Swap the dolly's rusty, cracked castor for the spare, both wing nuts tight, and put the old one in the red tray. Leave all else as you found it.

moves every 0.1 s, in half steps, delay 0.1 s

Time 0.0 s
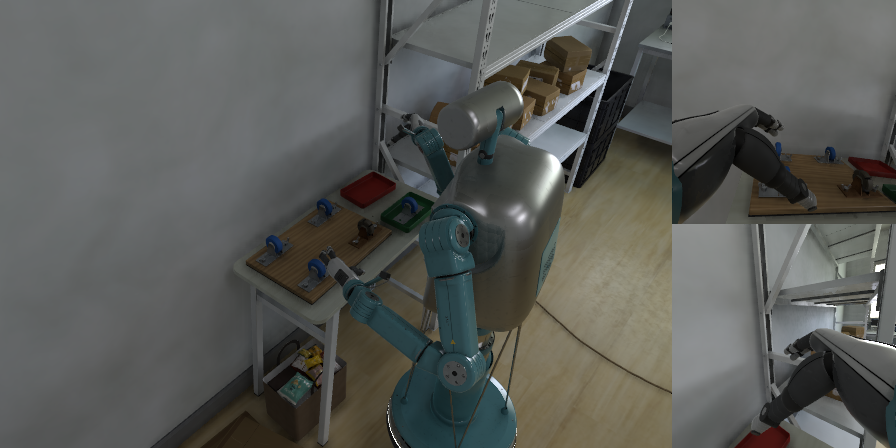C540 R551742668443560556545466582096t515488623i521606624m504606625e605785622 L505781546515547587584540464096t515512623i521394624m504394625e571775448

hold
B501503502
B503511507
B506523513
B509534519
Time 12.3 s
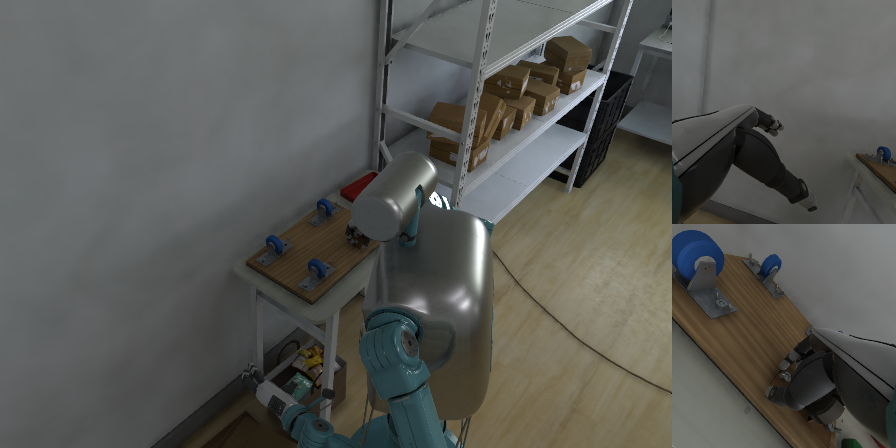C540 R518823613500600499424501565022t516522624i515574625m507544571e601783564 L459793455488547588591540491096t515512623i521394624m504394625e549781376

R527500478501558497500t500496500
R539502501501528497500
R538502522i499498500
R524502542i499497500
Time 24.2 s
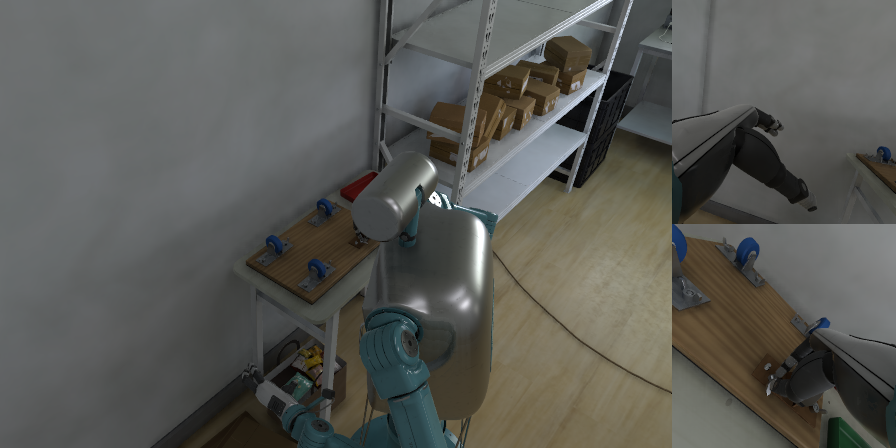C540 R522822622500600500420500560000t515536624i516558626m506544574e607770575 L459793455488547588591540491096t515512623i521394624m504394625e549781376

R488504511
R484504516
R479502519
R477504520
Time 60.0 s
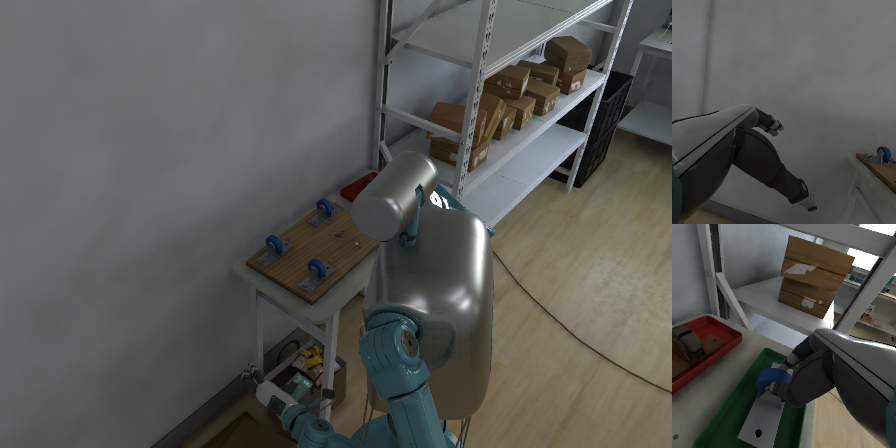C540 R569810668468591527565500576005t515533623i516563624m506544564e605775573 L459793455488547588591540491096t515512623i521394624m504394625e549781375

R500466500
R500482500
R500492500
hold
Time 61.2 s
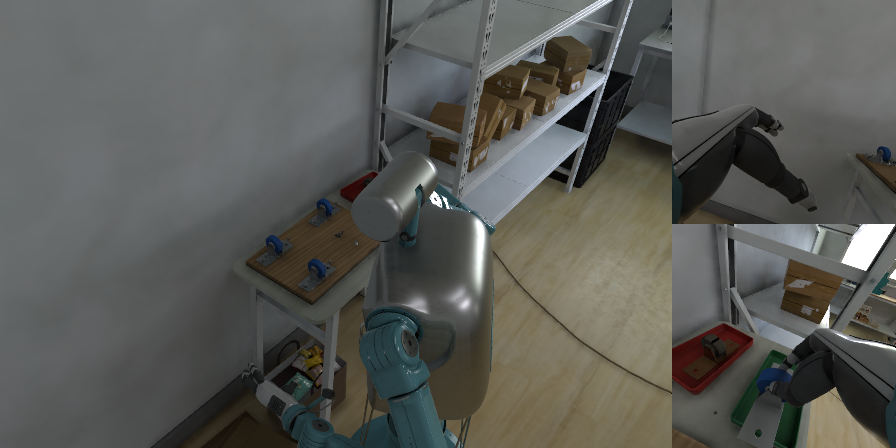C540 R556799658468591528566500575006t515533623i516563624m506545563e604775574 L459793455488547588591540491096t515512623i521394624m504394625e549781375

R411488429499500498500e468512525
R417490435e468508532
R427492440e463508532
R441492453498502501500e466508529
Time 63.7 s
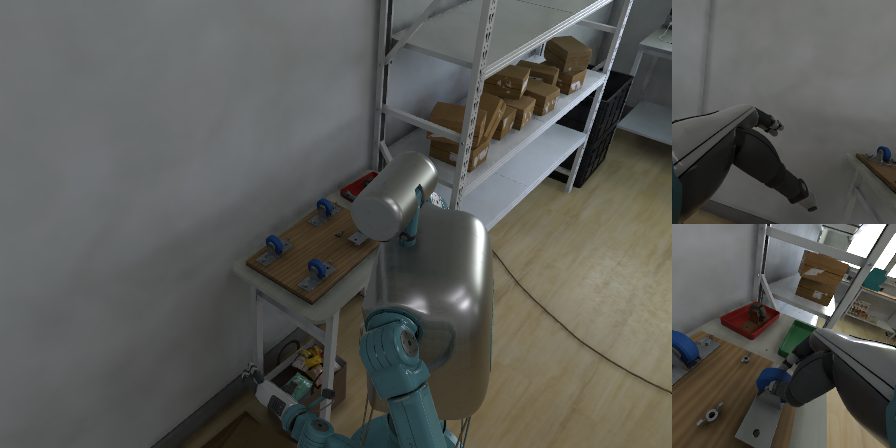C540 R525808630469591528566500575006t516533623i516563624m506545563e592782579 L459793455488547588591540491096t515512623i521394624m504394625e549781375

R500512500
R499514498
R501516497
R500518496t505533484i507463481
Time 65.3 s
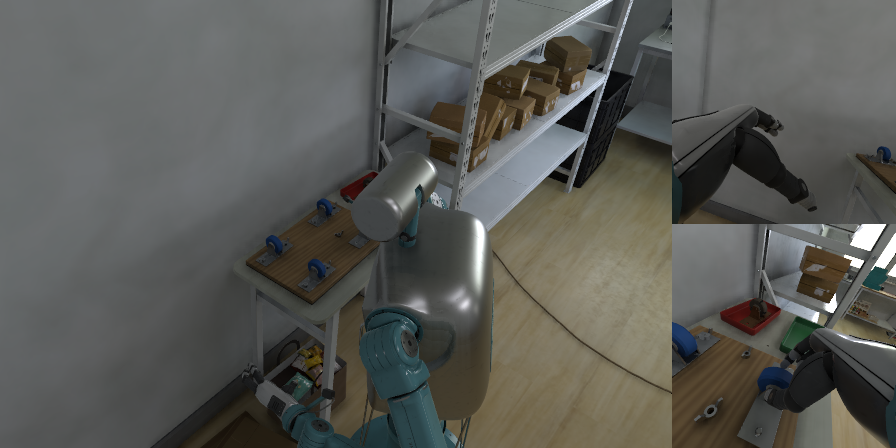C540 R525812630469591528566500575025t515520624i515577625m506544570e592783577 L459793455488547588591540491096t515512623i521394624m504394625e549781375

Ri500496500
hold
hold
R499480503499496498500t500502500i500497500m500500501
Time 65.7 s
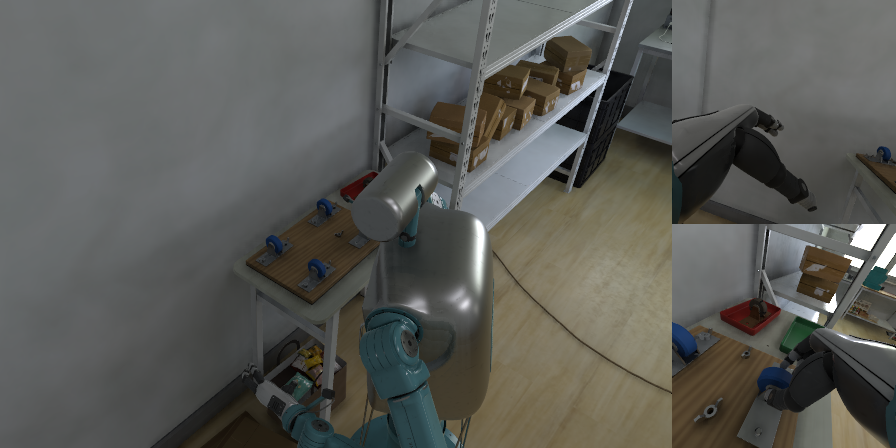C540 R525812630469591528566500575023t515520624i515574625m506544574e592783577 L459793455488547588591540491096t515512623i521394624m504394625e549781375

R498462508498488497500t500504500i500495500
R492452526492466491500i500495500e515460538
R487454546489442481500t500503500i500496500e523440552
R479468565488424475500t500503500e518430556
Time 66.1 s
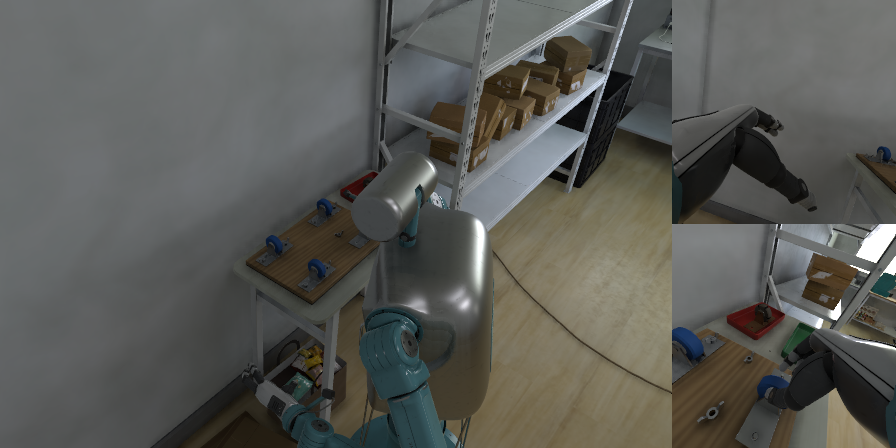C540 R525806632469592522558500582018t515523624i515569625m506543574e593779581 L459793455488547588591540491096t515512623i521394624m504394625e549781375

R473486573490414471500i500496499e510430554
R471498579496410468500t501514497i502485496m500500498e499430556
R472506576501412469500t500501500i500498500m499500500e489436553
R474528563504424475500t500509498i501492498m500500498e484452541
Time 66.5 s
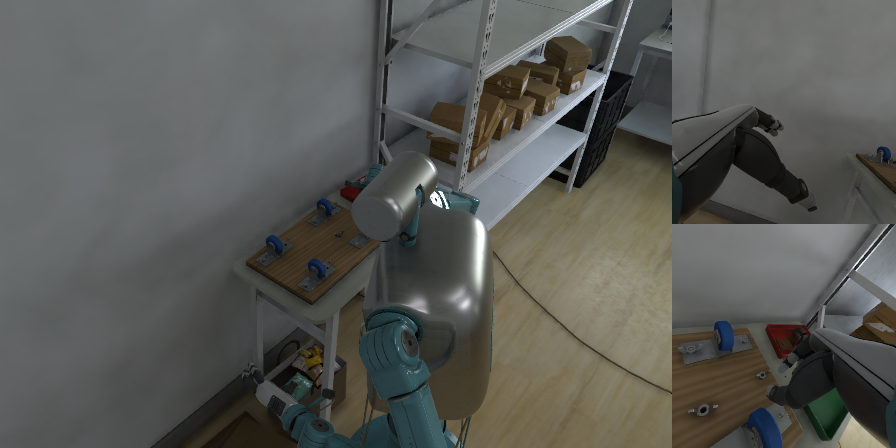C540 R519802648486599499495500600005t516532623i516559623m506544573e594762596 L459793455488547588591540491096t515512623i521394624m504394625e549781375

R481548548507438480500t499495502i499508502m500500501
R492558526505460485500
R498552508503480494500
R500538500502492499500t500497500
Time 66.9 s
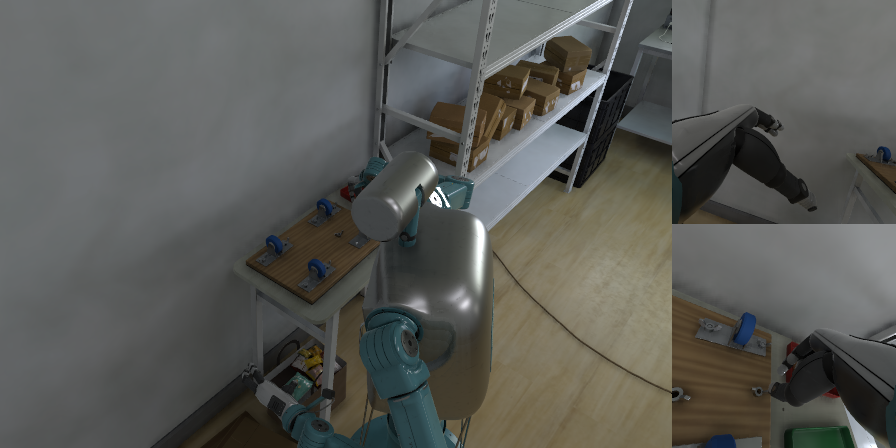C540 R516811656500600499458500591011t515529624i516565625m506544574e592758600 L459793455488547588591540491096t515512623i521394624m504394625e549781375

R502522499
R503510501
hold
R500502500
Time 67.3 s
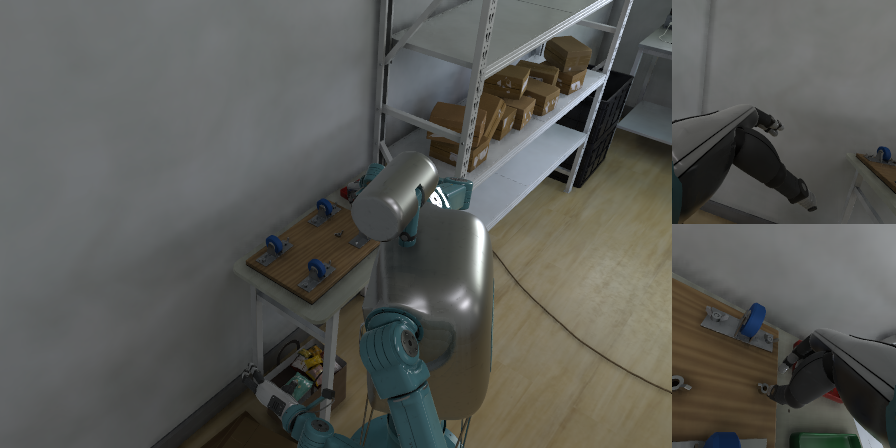C540 R517815656499600500456500590013t515527624i516566625m506544574e592758599 L459793455488547588591540491096t515512623i521394624m504394625e549781375

hold
hold
hold
R502510496501494497500
R504522495501490497500
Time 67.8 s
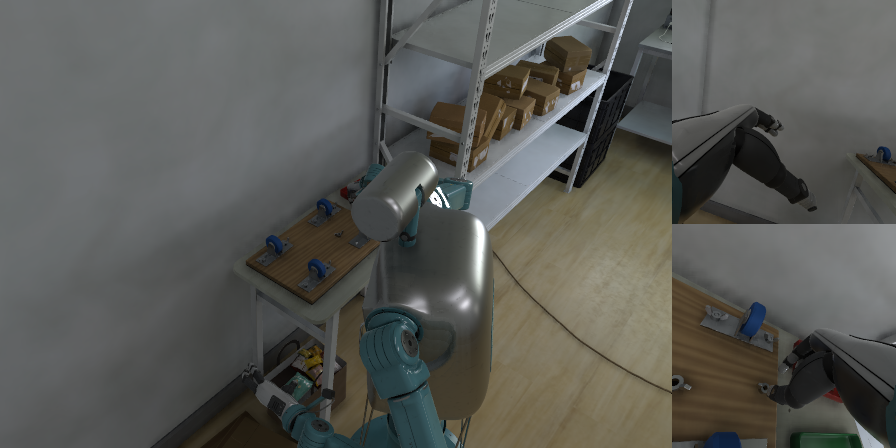C540 R516815656499600500456500590013t515527624i516566625m506544574e592758599 L459793455488547588591540491096t515512623i521394624m504394625e549781375

R504532495
R501534497
R500530500
R500524500t500503500i500498500
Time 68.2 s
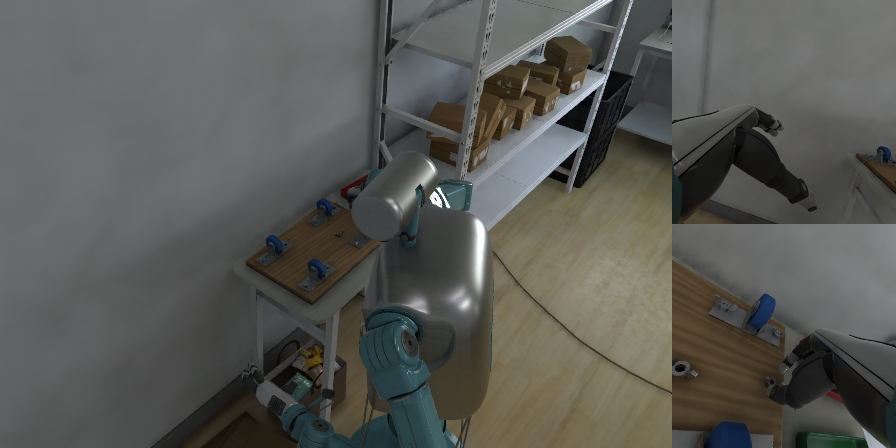C540 R517822655501600500452500588013t515527624i516566625m506544574e591760598 L459793455488547588591540491096t515512623i521394624m504394625e549781375

R500518500t500504499i500496499m500500499
R500512500t500502500i500498500m499500500e499498503
R500506500t500503499i500497499m500500499
Rt500506499i500495499m500500498
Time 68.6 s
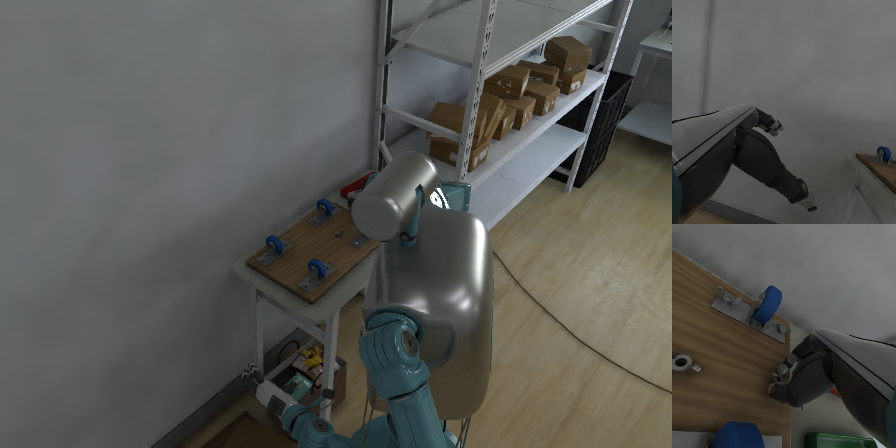C540 R517825655500600500452500588009t515529624i516563625m506543574e591760599 L459793455488547588591540491096t515512623i521394624m504394625e549781375

Rt501509498i501491498m500500497
Ri501493498m500500497
Rt501507498i501493498m500500497
R500498500m500500497
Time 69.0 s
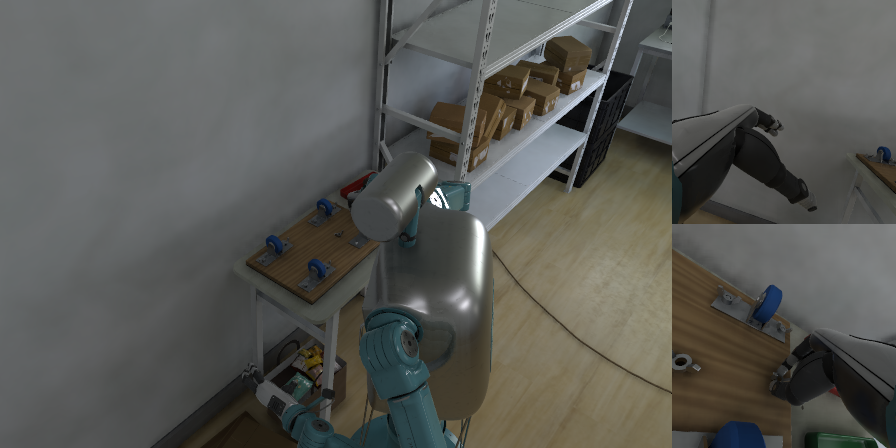C540 R517825655501600500452500588003t515534623i516560624m506543571e591760599 L459793455488547588591540491096t515512623i521394624m504394625e549781375

R500494500m500500497
R500486500m500500497
R500474500m500500497
R500466500m500500497
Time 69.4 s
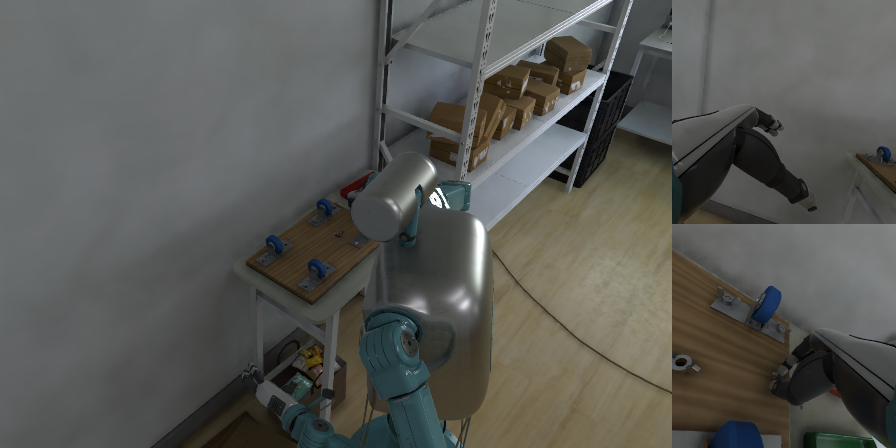C540 R517824655501600500452500588003t516534623i516560624m506544567e591760599 L459793455488547588591540491096t515512623i521394624m504394625e549781375

R500464500
R500474500i501493498m500501498
R498486501
hold
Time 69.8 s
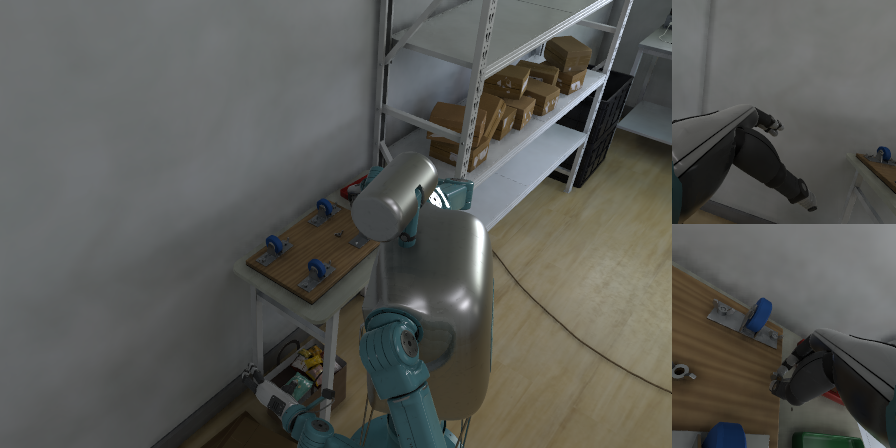C540 R517817655500600500452500588003t516534623i516560624m506544564e592758599 L459793455488547588591540491096t515512623i521394624m504394625e549781375

R500500500
hold
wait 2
R508500493500486500500
R517500486500470500500
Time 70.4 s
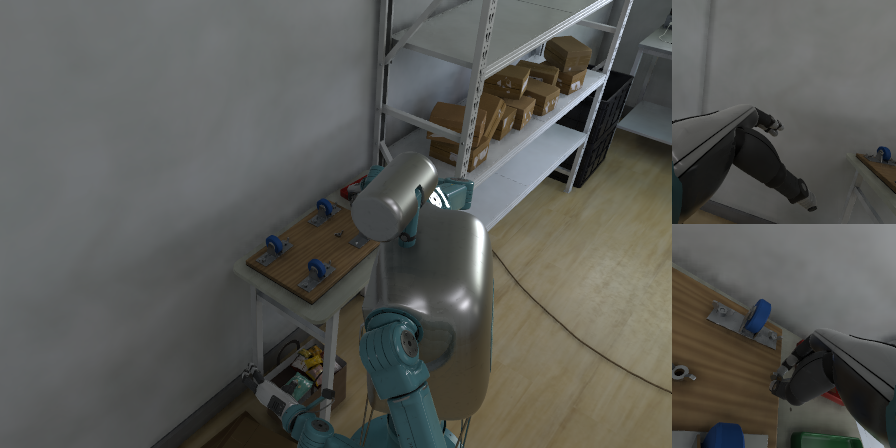C540 R517817655501600500452500588003t516534623i516560624m506545563e592758599 L459793455488547588591540491096t515512623i521394624m504394625e549781375

R528500477498452501500
R534498471498440501500e539476480
R538496469500432500500e537482476
R539496468500428500500e528494477
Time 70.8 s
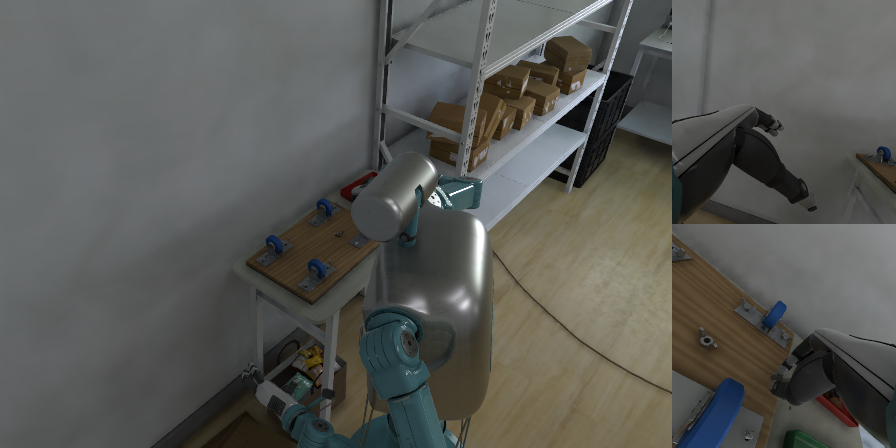C540 R523817650500600500423501564003t516534623i516560624m506545563e601754594 L459793455488547588591540491096t515512623i521394624m504394625e549781375

R540498470500428500500e517514477
R537498472500434500500e508520482
R527498475500446500500
R521498481500458500500
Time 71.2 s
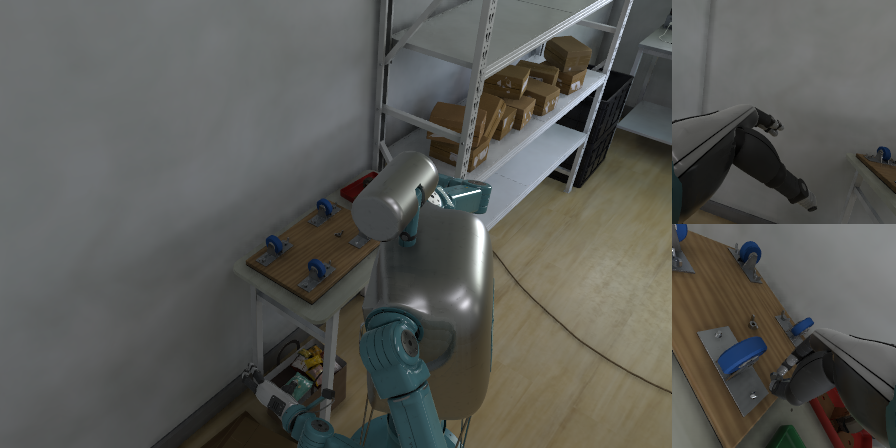C540 R531816644500600501402500522003t516534623i516560624m506545563e604757590 L459793455488547588591540491096t515512623i521394624m504394625e549781375

R515500487500470500500
R511500491500482500500
R504500495499492498500
hold
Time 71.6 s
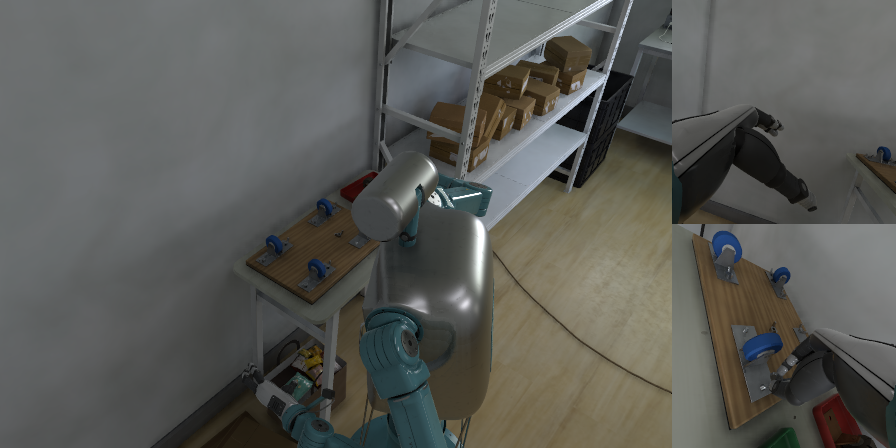C540 R534816641500600501400500503003t516534623i516560624m506545563e604757590 L459793455488547588591540491096t515512623i521394624m504394625e549781375

hold
hold
hold
R502514499498500501500
R503528501
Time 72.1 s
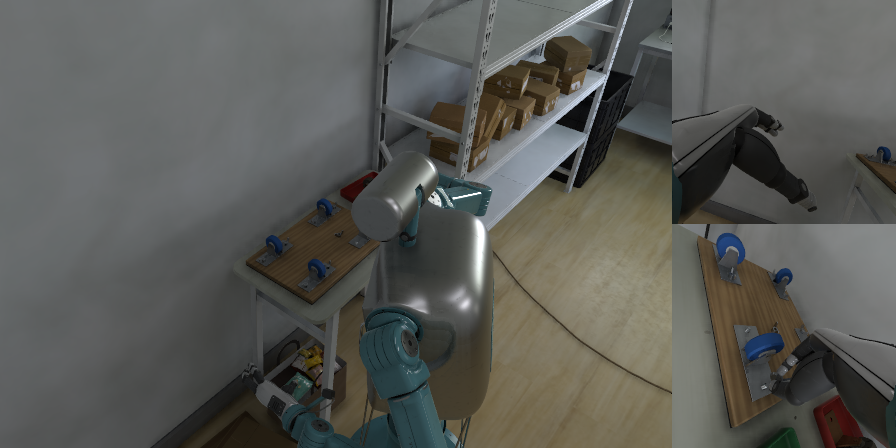C540 R534816641500600501400500503003t516534623i516560624m506545563e603757590 L459793455488547588591540491096t515512623i521394624m504394625e549781375

R502530499
R500520500
R500514500
R500510500
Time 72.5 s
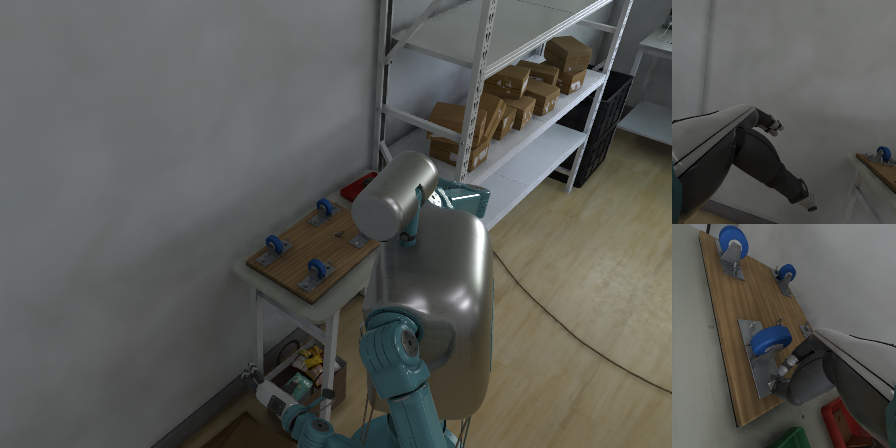C540 R534821641500600500400500503003t516534623i516560624m506545563e602759590 L459793455488547588591540491096t515512623i521394624m504394625e549781375

R500510500
R500508500
hold
R500502500500504500500
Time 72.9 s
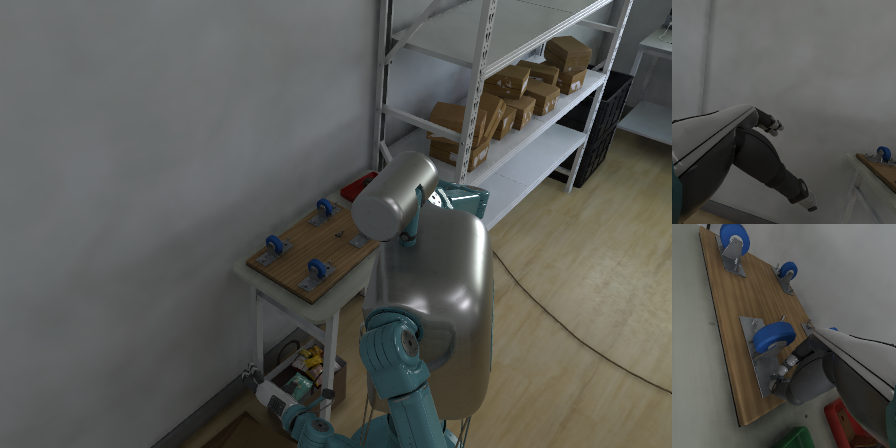C540 R534823641500600500400500503003t516534623i516559624m506545563e602760590 L459793455488547588591540491096t515512623i521394624m504394625e549781375

R500502500500526500500
R500502500500552500500
R502502499500570500500e528502468
R501502502500572500500e521520460
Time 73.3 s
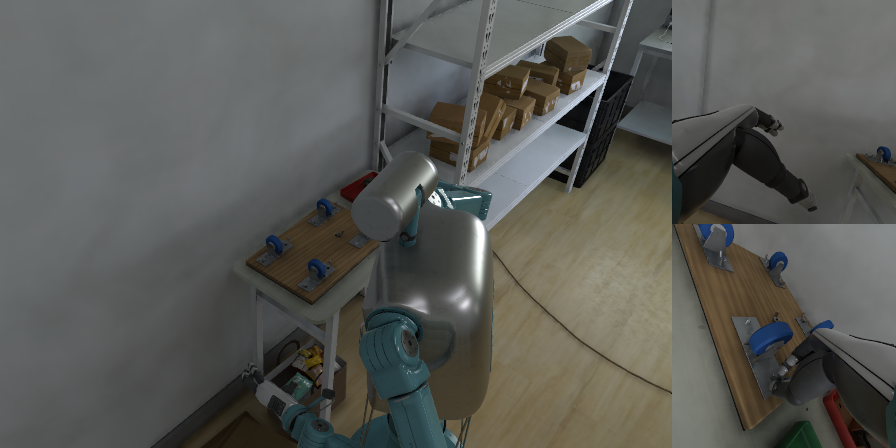C540 R534823641500600500402500520003t515534623i516559624m506545563e605760588 L459793455488547588591540491096t515512623i521394624m504394625e549781375

R501500502501548502500
hold
hold
hold
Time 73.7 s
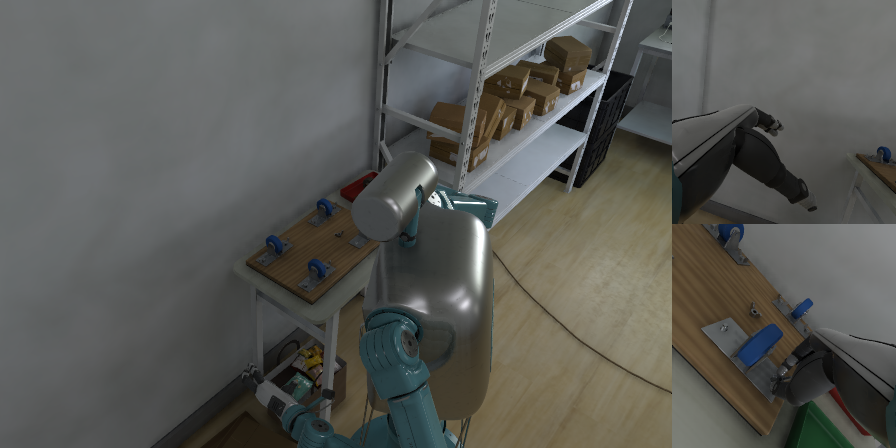C540 R534823641499600500415499552003t515534623i516559624m506545563e607763582 L459793455488547588591540491096t515512623i521394624m504394625e549781375

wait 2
Rt501504499i500497499
Rt499500500i500499500
R501500502t500499500i500501500
R503498501t500498500i500502500
R504496500t501500500i500500499
R506494499t500499500i500500499
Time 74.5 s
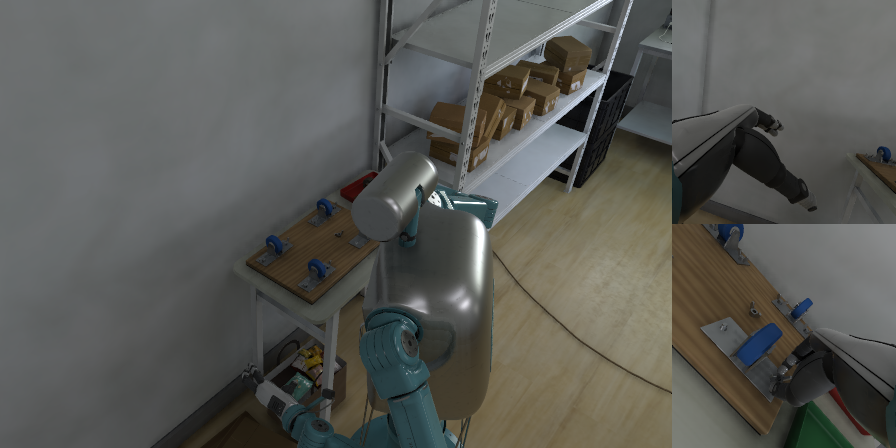C540 R535823641499600500415499552006t514532623i516562625m506545563e608763582 L459793455488547588591540491096t515512623i521394624m504394625e549781375

R509494500t500495500i500505500m500500501
R513494502t500490501i499510501m500500502
R515496503t500493501i499508501
R518498503t501490501i500510501m500499507
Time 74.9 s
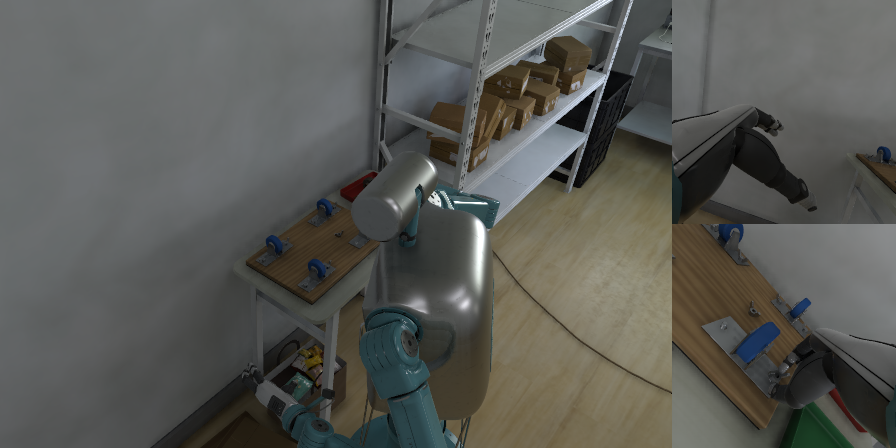C540 R536822642500600500415500552013t514528623i516568625m506545564e608762581 L459793455488547588591540491096t515512623i521394624m504394625e549781375

R526500501i500506500m500499508
R541500500m500499507
R543500487t500497500i499500500e516512463
R534502467e516522452
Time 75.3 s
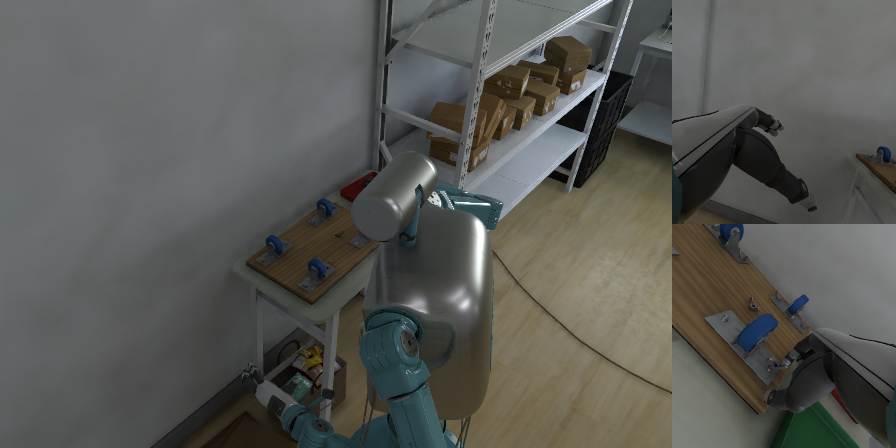C540 R541821642499600500415499552028t515519624i515579626m506543573e611761579 L459793455488547588591540491096t515512623i521394624m504394625e549781375

R510502453i500496500e515516457
R484502452i501494499e508508474
R462500469e495510499
R449500492i501496500
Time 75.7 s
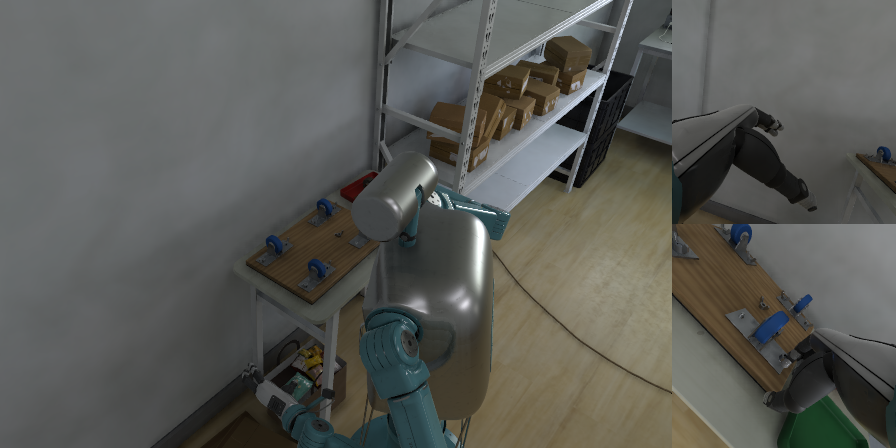C540 R545821634500600501415499552028t515517624i514578625m506543574e614764571 L459793455488547588591540491096t515512623i521394624m504394625e549781375

R454500520500498500500i501500500
R468502541
R495502549i500504501
R520500544i500506501
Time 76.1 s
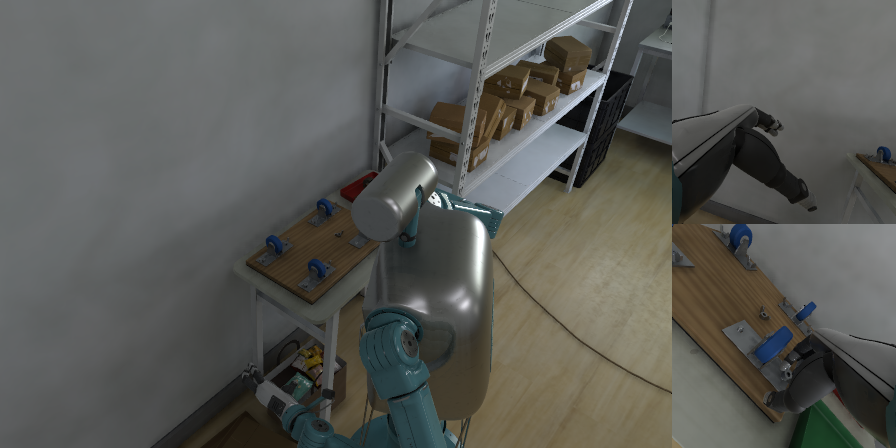C540 R536822638500600500414500552025t515517624i516572624m506543574e608766578 L459793455488547588591540491096t515512623i521394624m504394625e549781375

R540500526i499506501
R552500503i499504500
R543502475
R524502457i499497500
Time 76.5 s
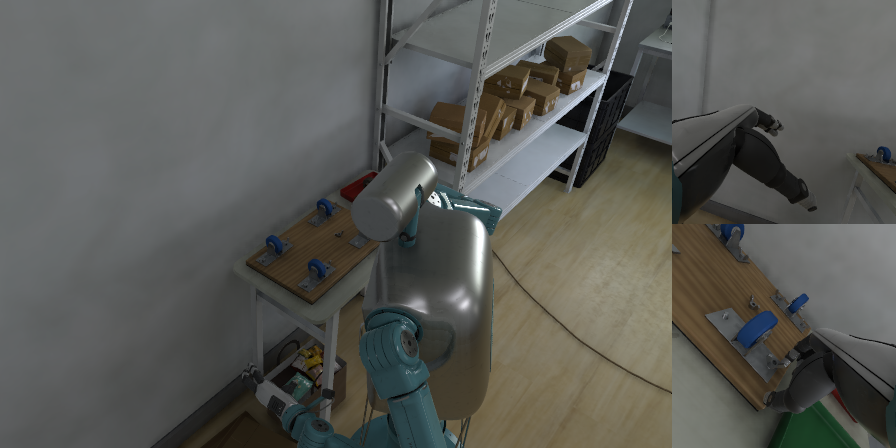C540 R542822642499600500414499551030t515517624i516581626m506543574e610765577 L459793455488547588591540491096t515512623i521394624m504394625e549781375

R497502451i500495500
R472500459i500493500
R456500479i501493500
R449502504i502494500
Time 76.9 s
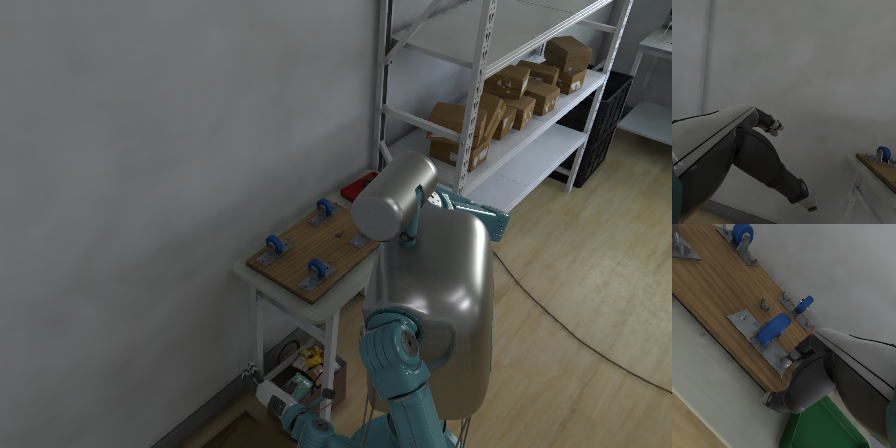C540 R542822633500600501415499552028t515517624i514576625m506543574e612766571 L459793455488547588591540491096t515512623i521394624m504394625e549781375

R461502529
R483500547i501502500
R508500546i500504500
R532500537500500500500i500505500
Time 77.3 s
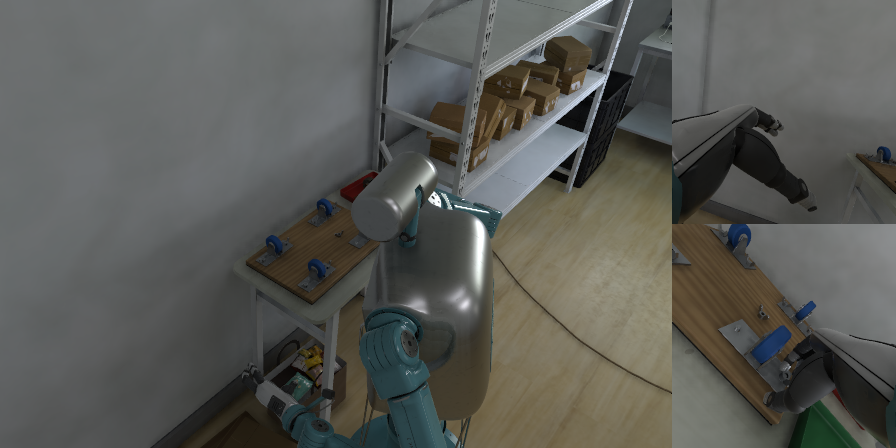C540 R536822638500600500414500552025t515517624i516571625m506543574e609767577 L459793455488547588591540491096t515512623i521394624m504394625e549781375

R547500514i499506500
R550500487
R535502464
R510502453i499496500
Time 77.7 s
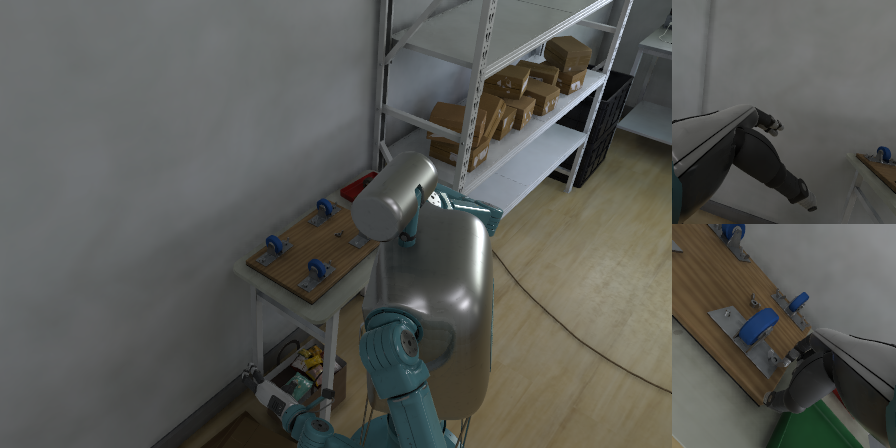C540 R544822641499600500414499551030t515517624i516581625m506543574e610765575 L459793455488547588591540491096t515512623i521394624m504394625e549781375

R484502456i500494500
R462500466i501493500
R452502488i502494500
R452500516i502497500
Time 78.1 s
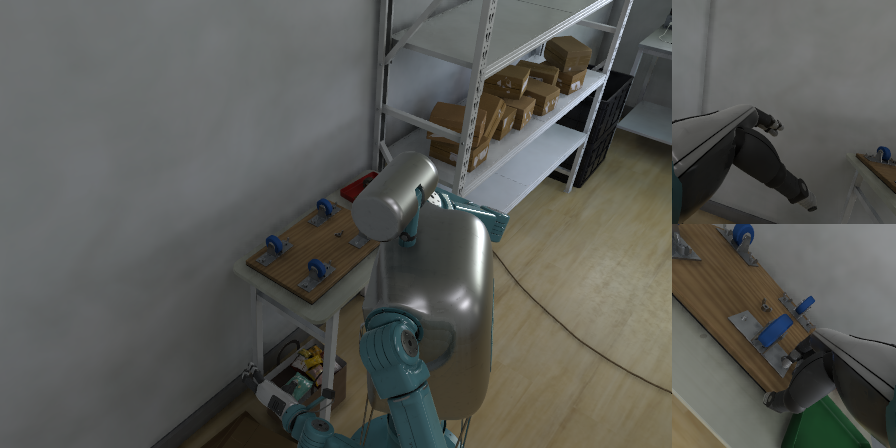C540 R541822633500600500415500552027t515517624i514574625m506543574e612767572 L459793455488547588591540491096t515512623i521394624m504394625e549781375

R469502538i501501500
R495500549i500503501
R522500543i499505501
R543500526i499505501
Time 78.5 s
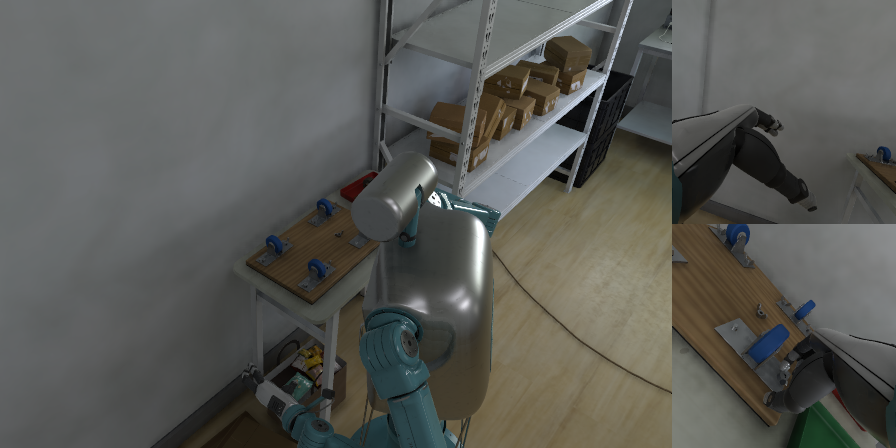C540 R537822640500600500414500551026t515517624i516573625m506543574e608766578 L459793455488547588591540491096t515512623i521394624m504394625e549781375

R549502502i499503500
R545502474
R524500457
R497502451i500496499
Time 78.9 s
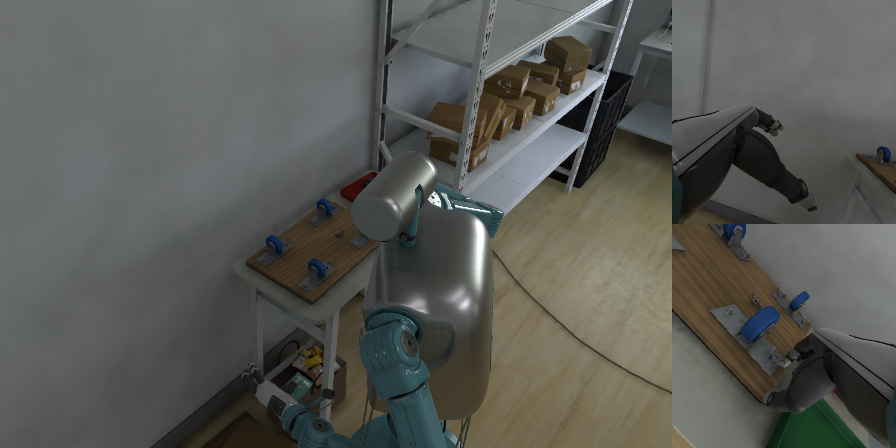C540 R544822640499600500414499551030t515517624i515581626m506543574e611765574 L459793455488547588591540491096t515512623i521394624m504394625e549781375

R473502460i500495499
R455502477i501494500 L500500500
R453500502
R466500529
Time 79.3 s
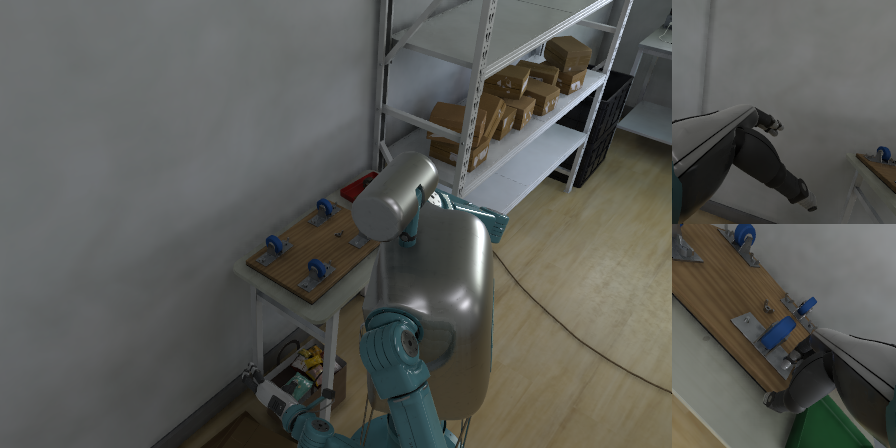C540 R540822633500600500415499552026t515517624i515573625m506543574e611767572 L459793455488547588591540491096t515512623i521394624m504394625e549781375

R486504540499480498500i501503500
R500506537499444498500i500505500
R504506528500416500500t500504500i499501500
R497506523501404502500t500503500i499498500
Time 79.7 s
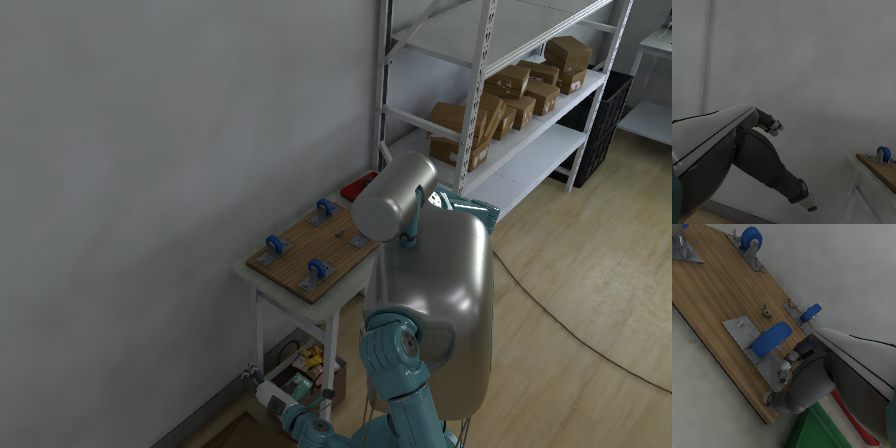C540 R537823639501600499407501536026t515517624i516573625m506543574e607765580 L459793455488547588591540491096t515512623i521394624m504394625e549781375

R490504515501414502500t501506499i500493499m500500498
R491500508501448502500t501510498i501489498m500500497
Rm500500497
R502498499t499498501i499504501m500500502
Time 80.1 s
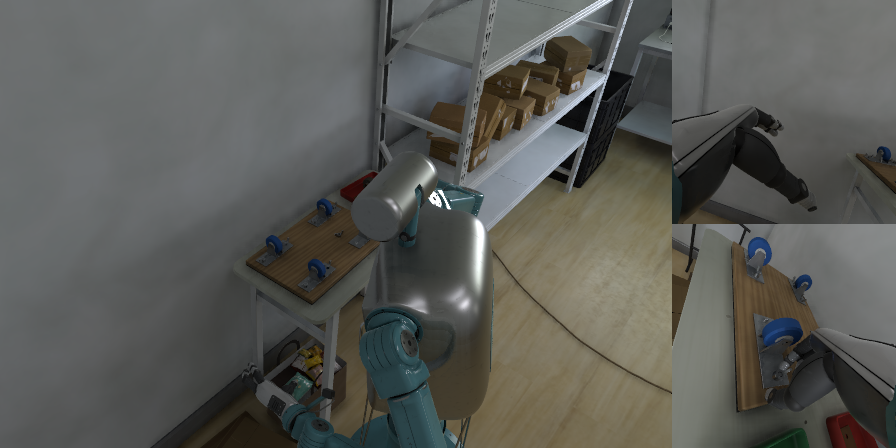C540 R536824642499600500402499481015t516526623i516567624m506543571e598763592 L459793455488547588591540491096t515512623i521394624m504394625e549781375

Ri499507502m500500502
R500500500499498498500t499497501i499505501m500501503
R497502502499474498500t500502500i500498500
R491502505500446500500t500502500i500498500m500500501
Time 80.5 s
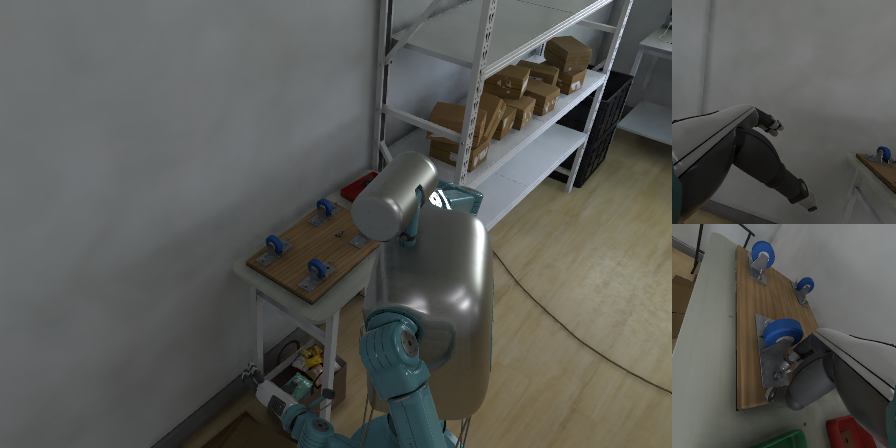C540 R536824642500600500402500480020t515523624i515573626m506543573e598762593 L459793455488547588591540491096t515512623i521394624m504394625e549781375

R490500503500452500500t500504500i500495500
R494500497500478500500t500504499i500497499
R498500492t501508498i501493498m500500497
R499502494t500510498i501491498
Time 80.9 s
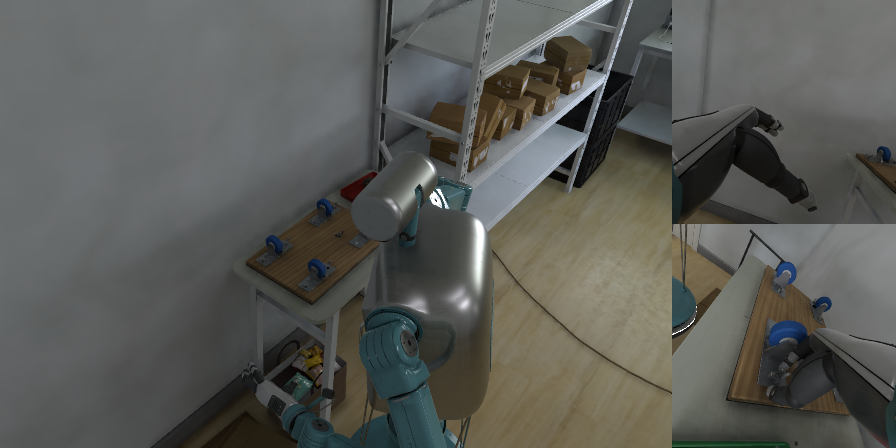C540 R534824642500600500411500454013t515528624i515567625m506543574e591761598 L459793455488547588591540491096t515512623i521394624m504394625e549781375

Rt500508499m500500497
Rt500505499i500496499m500500497
Rt500502500i500499500m500500497
Rt500503499i500499500m500500497
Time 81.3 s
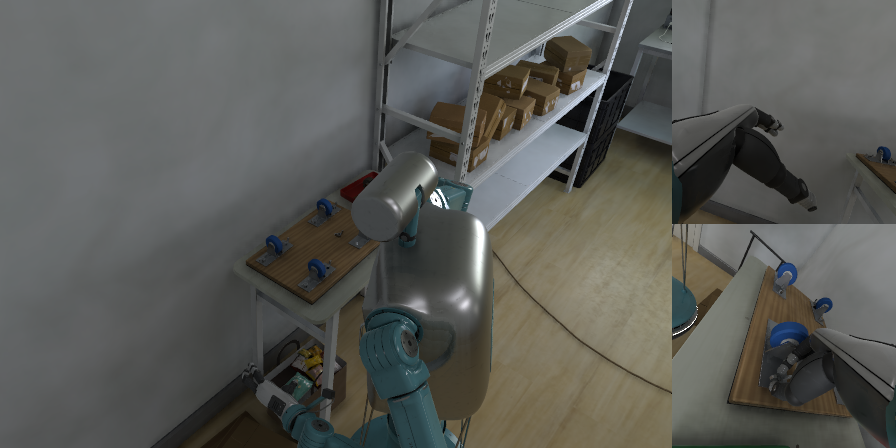C540 R534824641500600500411500454004t516533623i516561624m507543569e591761598 L459793455488547588591540491096t515512623i521394624m504394625e549781375

Ri500498500m500500497
R498500501500502500500t500504499i500497500m500500497
R498500501500526500500m500500497
R500500500500558500500t500505499i500497499m500500497
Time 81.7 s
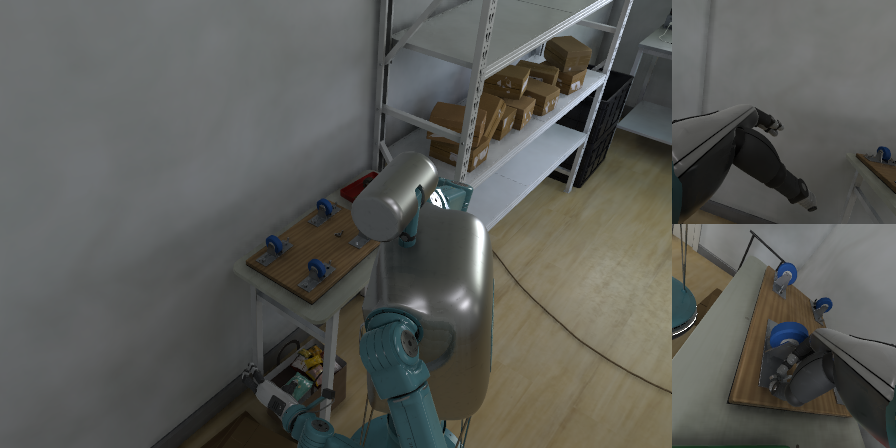C540 R534824641500600500411500455004t515533623i516561624m507544566e591761598 L459793455488547588591540491096t515512623i521394624m504394625e549781375

R500500500500578500500t501507499i501496499m500501498
R500500500500584500500
R500500500500584500500t503507498i501494498m500501499
R500502500501582502500t502508498
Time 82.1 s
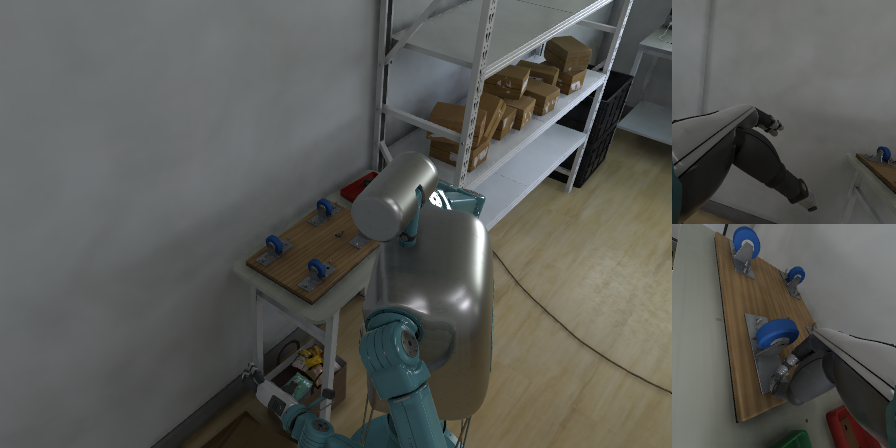C540 R534824642501600500400501509004t514534623i516561624m507544563e603764587 L459793455488547588591540491096t515512623i521394624m504394625e549781375

R500502500501582502500t503508498i500493498
R500500500499584503500
R500500500498584501500
R501500502500584500500t507509498
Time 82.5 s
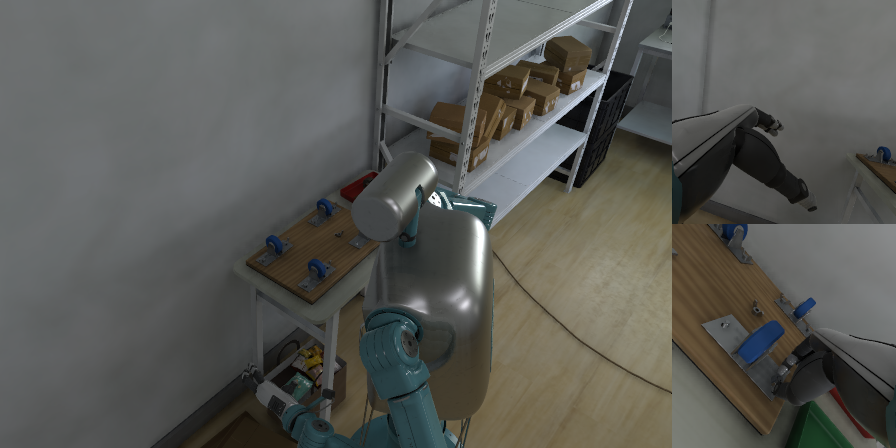C540 R534824641500600500418500557004t512534623i516560624m507545563e606766580 L459793455488547588591540491096t515512623i521394624m504394625e549781375

R501500502502574499500
R502500503502558499500
R502500503500534500500t507509498
R504500502
